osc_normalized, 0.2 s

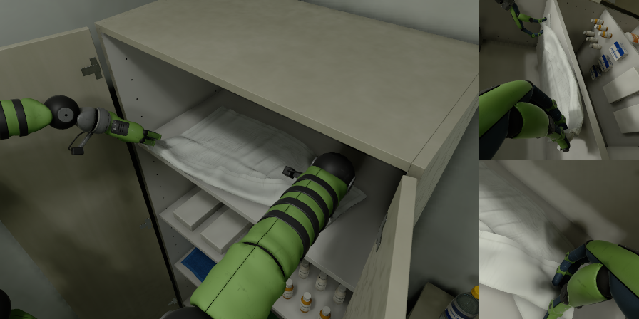R 727 -210 1253, -4 2 -100, 97 24 -3, 47, tips 15 11 147, 23 71 144, 6 73 143. L 602 296 1301, 63 35 -69, -43 90 6, 0, tips 15 -36 146, 23 -50 143, 6 -51 143. Camera 209 -428 1924, 54 50 -68, 66 -75 -3

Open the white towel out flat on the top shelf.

[0.000, 0.000, 0.000, 0.005, 0.015, 0.000, 0.30, 0.000, 0.013, 0.002, 0.000, -0.016, 0.000, 0.000, -0.009, 0.000, 0.000, 0.000, 0.000, 0.000, 0.000, 0.000, 1.00, 0.000, 0.000, 0.000, 0.000, 0.000, 0.000, 0.000, 0.000, 0.000]
